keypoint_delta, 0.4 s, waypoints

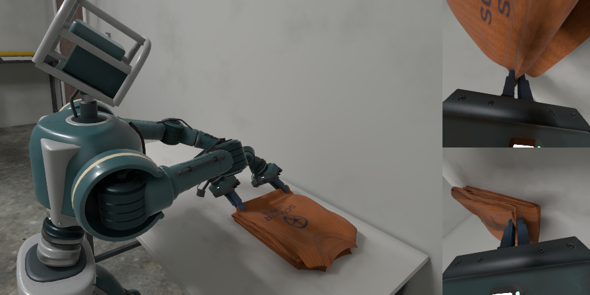R 116 622 1018, 66 72 -20, -51 63 59, 7. L 295 623 1169, 77 64 -2, -50 62 61, 8. Base. Camera 1491, 3 37 93, 100 -8 0

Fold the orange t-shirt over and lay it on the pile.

R501493499516483481473529531 L501494500485516518506496493 B500500500
